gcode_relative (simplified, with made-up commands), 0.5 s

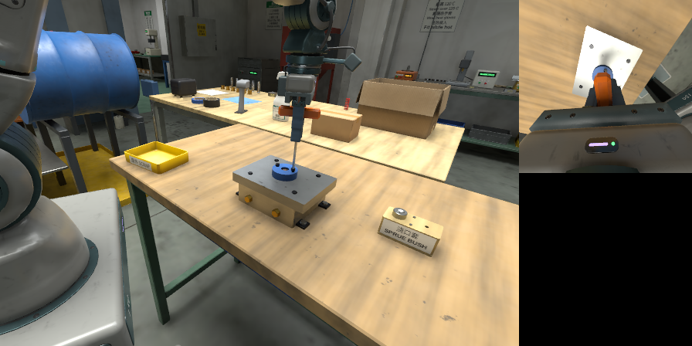R 532 59 177, 0 0 -100, -68 -73 0, 17. Base. Camera 215 -352 342, 43 78 -46, 88 -47 4

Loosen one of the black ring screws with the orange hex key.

G91 G1 X0.1 Y-0.3 Z0.1 A0.2 B0.2 C63.6 S0.0
